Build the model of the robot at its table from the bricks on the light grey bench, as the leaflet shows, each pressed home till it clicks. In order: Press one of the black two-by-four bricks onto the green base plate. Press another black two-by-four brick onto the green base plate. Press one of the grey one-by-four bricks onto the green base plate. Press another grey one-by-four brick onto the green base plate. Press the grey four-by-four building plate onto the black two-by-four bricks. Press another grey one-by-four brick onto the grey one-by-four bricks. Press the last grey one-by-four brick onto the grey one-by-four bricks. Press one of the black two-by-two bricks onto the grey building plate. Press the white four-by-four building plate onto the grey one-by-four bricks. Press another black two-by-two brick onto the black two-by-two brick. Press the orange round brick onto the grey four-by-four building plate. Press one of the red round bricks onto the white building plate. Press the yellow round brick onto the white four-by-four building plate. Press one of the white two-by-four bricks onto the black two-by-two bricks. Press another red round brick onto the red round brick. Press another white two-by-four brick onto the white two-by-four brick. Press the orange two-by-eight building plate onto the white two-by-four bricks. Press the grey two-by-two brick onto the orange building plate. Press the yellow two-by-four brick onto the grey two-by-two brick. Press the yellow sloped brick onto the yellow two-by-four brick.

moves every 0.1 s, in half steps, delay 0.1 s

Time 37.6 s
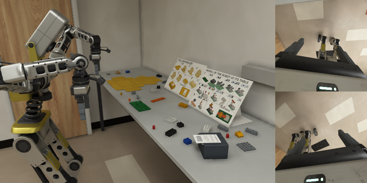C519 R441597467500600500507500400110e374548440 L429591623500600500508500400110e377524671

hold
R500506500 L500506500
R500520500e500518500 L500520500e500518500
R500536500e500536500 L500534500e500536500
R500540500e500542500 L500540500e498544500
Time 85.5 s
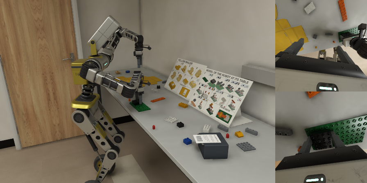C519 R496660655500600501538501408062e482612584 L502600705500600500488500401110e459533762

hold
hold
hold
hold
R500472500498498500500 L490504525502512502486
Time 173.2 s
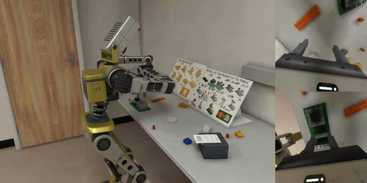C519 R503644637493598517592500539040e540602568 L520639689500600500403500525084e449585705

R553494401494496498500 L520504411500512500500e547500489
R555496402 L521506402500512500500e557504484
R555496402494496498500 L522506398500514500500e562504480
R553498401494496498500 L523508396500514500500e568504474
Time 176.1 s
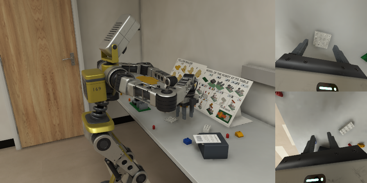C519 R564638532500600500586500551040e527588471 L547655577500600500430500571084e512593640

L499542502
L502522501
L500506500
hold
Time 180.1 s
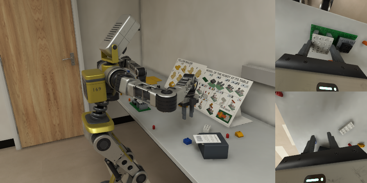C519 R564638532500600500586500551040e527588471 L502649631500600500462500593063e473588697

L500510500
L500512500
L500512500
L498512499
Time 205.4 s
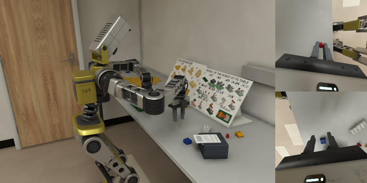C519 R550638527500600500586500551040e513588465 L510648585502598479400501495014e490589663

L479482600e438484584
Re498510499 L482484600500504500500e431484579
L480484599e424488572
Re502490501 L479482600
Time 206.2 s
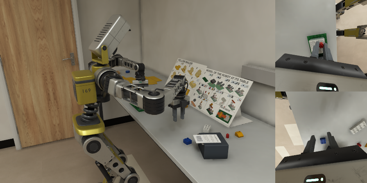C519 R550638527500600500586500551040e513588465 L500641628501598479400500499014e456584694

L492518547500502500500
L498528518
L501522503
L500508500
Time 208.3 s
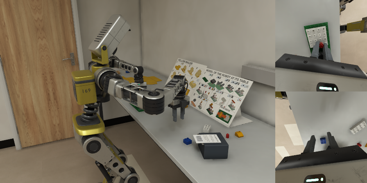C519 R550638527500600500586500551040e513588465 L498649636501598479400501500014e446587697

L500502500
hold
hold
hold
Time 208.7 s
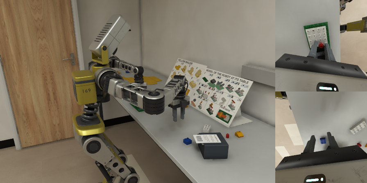C519 R550638527500600500586500551040e513588465 L498649636500598479400500500024e447587697

hold
L499474502
L496450507500504500500
L483450534497512501500
L467462564494518501511
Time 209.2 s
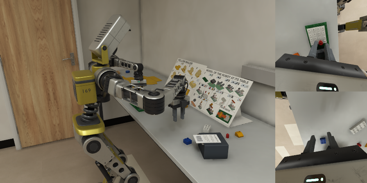C519 R550638527500600500586500551040e513588465 L498642637500598479400500502024e446585698

L457474584492522502500
L453486589492524502500
L452494591494524501500
L453496593494524501500
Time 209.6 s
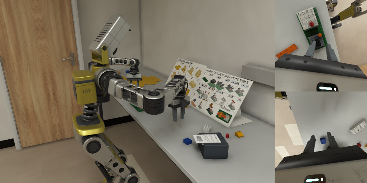C519 R550638527500600500586500551040e513588465 L488637655495596474402500519035e428584701

L453498593493524503500
L453500593495524504500
L451500592495524504500
L451502592495524504500
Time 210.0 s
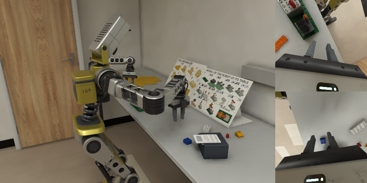C519 R550638527500600500586500551040e513588465 L477637675489595471407500536035e413584700

L453504593495524504500
L453506593495524504500
L453512593495524504500
L452518591496524502500
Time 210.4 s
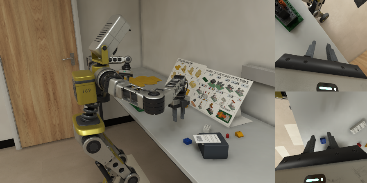C519 R550638527500600500586500551040e513588465 L466638695481593469414500551035e406584698

L457532579496522502500
L467544564498520503500
L484548537498514503500
L496542514499508502500
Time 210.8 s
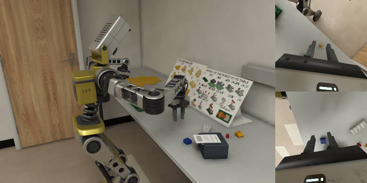C519 R550638527500600500586500551040e513588465 L457645711475591469423500564035e406584698

L501524503
L500508500
hold
hold
L505526503
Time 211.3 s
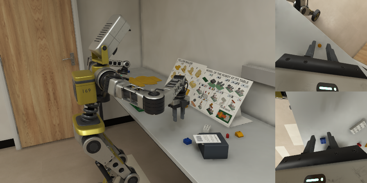C519 R550638527500600500586500551040e513588465 L457650711473591469424500565035e407585698

L509552508
L507556507
L503542502
L501522498
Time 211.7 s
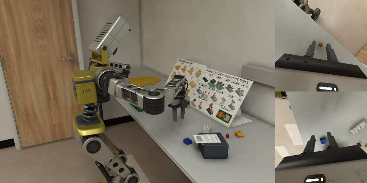C519 R550638527500600500586500551040e513588465 L458658713473591469424500565035e411587699

hold
hold
L500500500500500500465
hold
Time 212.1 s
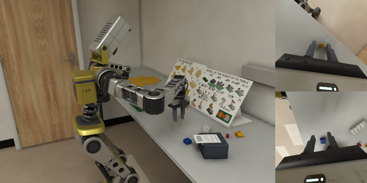C519 R550638527500600500586500551040e513588465 L459661712473591469424500565035e411588699

hold
hold
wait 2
L503480499
L509462496500502500500
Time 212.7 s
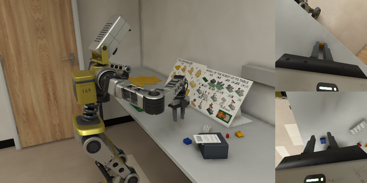C519 R550638527500600500586500551040e513588465 L459661712473591469424500565014e411588699

L528458485502504501500
L549464472500504500500
L561470463500506500500
L565474461500506500500
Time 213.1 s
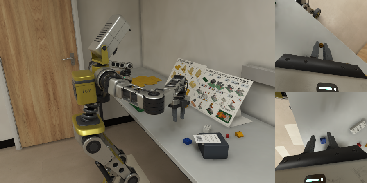C519 R550638527500600500586500551040e513588465 L465653709473591470426500567014e414587700

L557480465500506500500
L548486473500504500500
L527492484
hold
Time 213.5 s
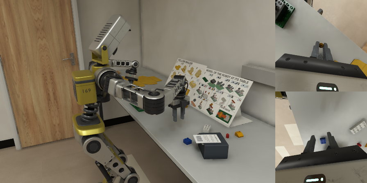C519 R550638527500600500586500551040e513588465 L477648702471591471429500570014e423588700

L500500500
hold
B501500500
B510500500
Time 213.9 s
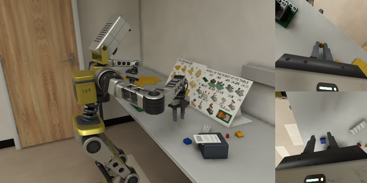C519 R550638527500600500586500551040e513588465 L478648702471591471429500570014e424589700

B524500500
B539500499
B549500499
B550500500
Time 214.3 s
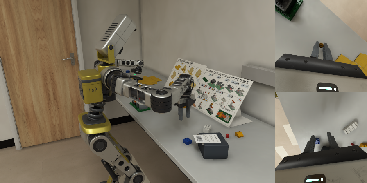C519 R561638531500600500586500550040e522588469 L489648706471591471429500570014e433589704

B544500500
B530500500
B513500500
hold
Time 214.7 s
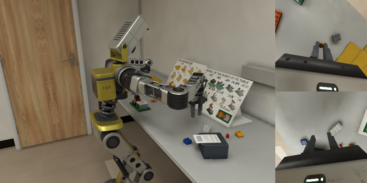C519 R577639538500600500586500550040e539588475 L506648712471591471429499570014e450589711

hold
hold
hold
hold
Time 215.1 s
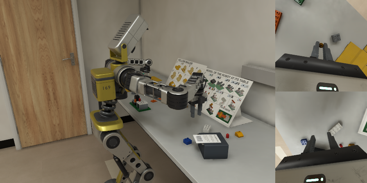C519 R576638537500600500586500550040e539588475 L505648712471591471429500570014e450589711

L502496475
L504494446
L502492421
L504488408
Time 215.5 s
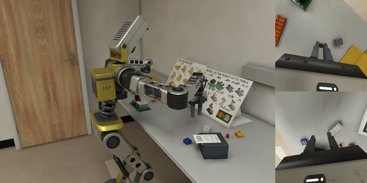C519 R577638537500600500586500550040e539588476 L505647704471591472429499570014e450589711

L505488399
L505488394
L505488394
L507488396e532502499
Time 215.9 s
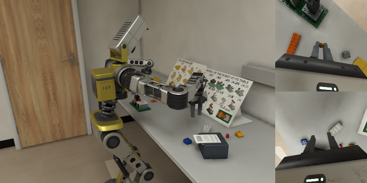C519 R577638537500600500586500550040e539588476 L507644682471592472429499570014e451589711

L505488394e540502497
L505488394e548504495
L505488394e557506491
L507488396e564506488
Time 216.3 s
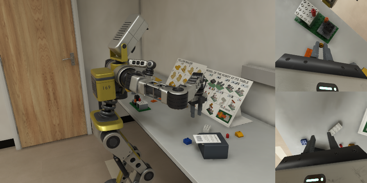C519 R576639537500600500586500550040e539587476 L508642659471592472429499570014e459590710

L507492396e569506484
L506496397
L503500405
L504508418497500501500
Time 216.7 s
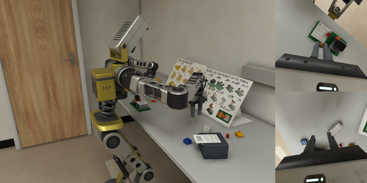C519 R577638537500600500586500550040e539588476 L510640637471592472429499570014e475591707

L503522450
L502530482
L499522497
hold
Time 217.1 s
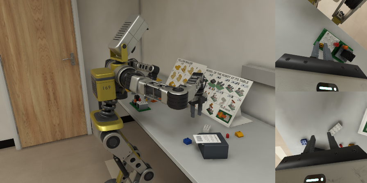C519 R577638537500600500586500551040e539588476 L511645628471591471429499570014e484595702

hold
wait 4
L497498501
hold
L500500500
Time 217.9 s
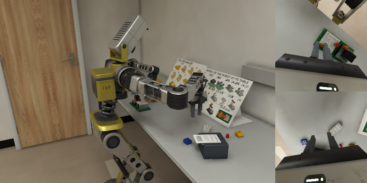C519 R577638537500600500586500550040e539588476 L510645628471591471429500570014e484596702

hold
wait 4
L498506499
L498510499
L498512499499500497500
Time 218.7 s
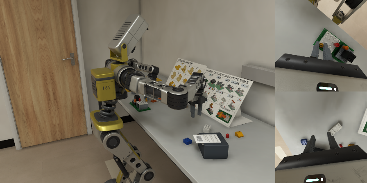C519 R577638537500600500586500550040e539588476 L510646628471591471429500570014e484596702

L500512500
L499512502
L499512502
L499512502
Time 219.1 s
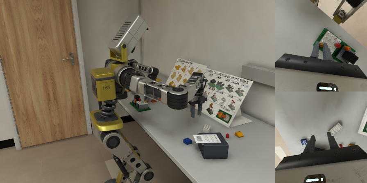C519 R577638537500600500586500550040e539588476 L510648628472591471429501570014e483597703

L499514502
hold
L497516501
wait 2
L500508500
L500504500502500501510
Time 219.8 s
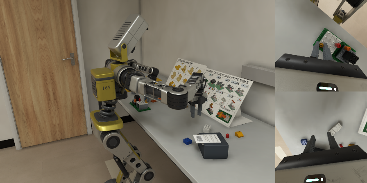C519 R576638537500600500586500550040e539588476 L510648628472591470429501570014e483597703

L500502500
hold
hold
hold
hold
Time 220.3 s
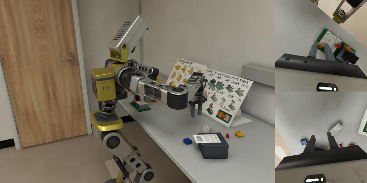C519 R577638537500600500586500550040e539588476 L510648628471591471429500570024e483597702

L501476503500498500500
L504454509503494499500
L510460532509484494500
L518480558511474490527e454470525
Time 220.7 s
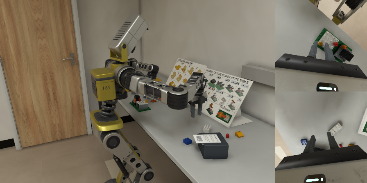C519 R577638537500600500586500550040e539588476 L511642629473592472427500568024e483595703

L521492572514470490500
L521496572514468490500
L521500572515468491500
L521502575517470492500
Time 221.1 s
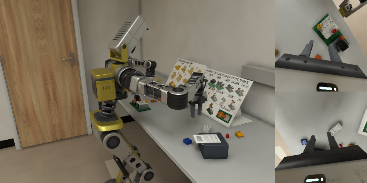C519 R577638537500600500586500550040e539588476 L515640644487596476413500549051e472590708

L521502575517470492500
L520502574517470492500
L520502574518470495500
L520502574518468495500
